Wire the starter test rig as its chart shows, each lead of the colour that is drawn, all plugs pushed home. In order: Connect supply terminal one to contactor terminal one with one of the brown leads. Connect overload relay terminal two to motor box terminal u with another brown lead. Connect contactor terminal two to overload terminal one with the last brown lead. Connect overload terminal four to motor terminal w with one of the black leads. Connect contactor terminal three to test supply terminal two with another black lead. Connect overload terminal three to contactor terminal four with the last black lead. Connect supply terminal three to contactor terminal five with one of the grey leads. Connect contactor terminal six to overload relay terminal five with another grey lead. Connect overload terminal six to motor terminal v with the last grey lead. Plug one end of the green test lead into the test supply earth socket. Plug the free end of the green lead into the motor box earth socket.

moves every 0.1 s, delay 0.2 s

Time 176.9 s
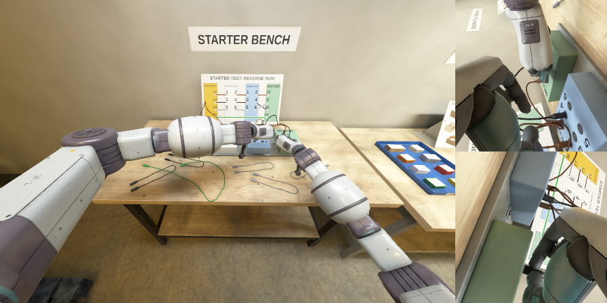C543 R588633423550526583416491554000t522546633i527570635m509556579e619631258 L539615413499554584400507494011t524464633i526419635m509446592e409571328 E500543

R501514501t506522487i505478486
R501514501
hold
hold
hold
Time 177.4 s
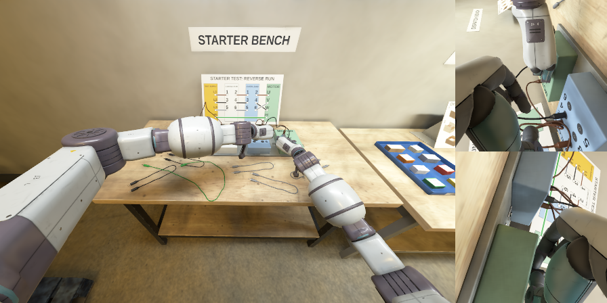C543 R588635423550525583417486554000t520547632i527570636m509556579e616634257 L539616413499554584400507494011t524464633i526419635m509446592e409571329 E500543

R501508501500500500500 L486494498497501501500
R501504501t507516491i504483489 L469489493494503502500
R500502501t502506497i501494497 L453485490492505503500
R500500501500500499500t500499500i500500501 L448489486490506503500
Ri500501500 L445491485490505503500
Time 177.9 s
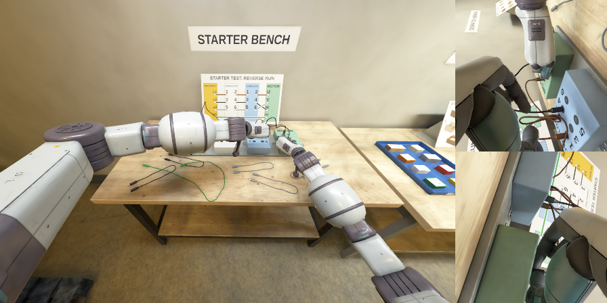C543 R587635423550525583417486554000t519547632i527570636m509556579e615634256 L534613411499557582400505496011t524464633i526419635m509446592e403566327 E500543

R501500501t500499500 L444496485489505503500e459445482
R501499501i500501500 L444499485489505503500
R500498500t500497500i500503500 L444498485489506503500
R499496498t502492501i499507500m500499504 L445501484489505504500
R497492495t504490501i499510499m500498508 L447499486490505503500e475461478
